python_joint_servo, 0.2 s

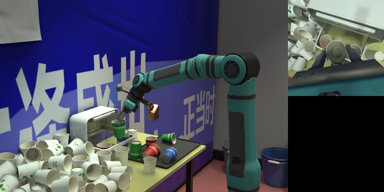R joints 21 -1 110 30 51 119, 704 -155 910, 49 23 -84, 42 -91 0, 64. Camera -174 1451 1462, 41 -88 -23, -91 -42 0
arm.servo_j([0.368, -0.015, 1.914, 0.525, 0.893, 2.079])
arm.gripper.move(0.064)

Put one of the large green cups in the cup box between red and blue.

arm.servo_j([0.349, 0.016, 1.911, 0.576, 0.821, 2.076])
arm.gripper.move(0.063)
